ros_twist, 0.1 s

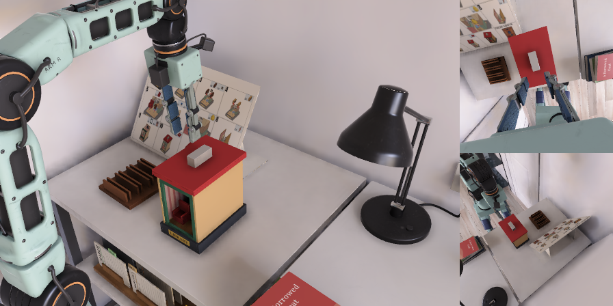R 404 146 302, 9 3 -100, 24 -97 -1, 42. Base. Camera -19 -599 817, 48 67 -57, 80 -60 -3

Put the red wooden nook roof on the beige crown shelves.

twist: {linear: {x: -0.086, y: -0.016, z: 0.051}, angular: {x: 0.00, y: 0.00, z: 0.00}}
gripper: {position: 0.042}
cmd_vel: {linear: {x: 0.000, y: 0.000}, angular: {z: 0.00}}
